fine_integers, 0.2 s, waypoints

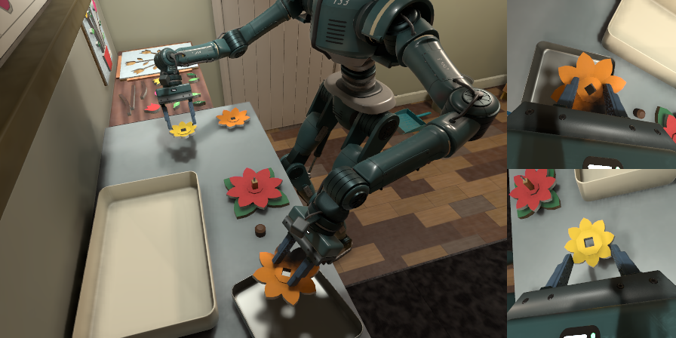R 606 -79 117, 8 57 -82, 99 -15 -1, 70. L 563 544 126, 57 3 -82, 6 -100 1, 46. Base. Camera 736 822 702, -28 -68 -68, -90 43 -5
60628,-7887,11661,-20217,-17330,-6359,7001,56307,54390,12567,-29855,-987,-9386,4571,0,0,0

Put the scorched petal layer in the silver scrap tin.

60653,-7873,11631,-20237,-17335,-6367,6699,57024,57621,11785,-29404,-2463,-9211,4362,-21,-7,0
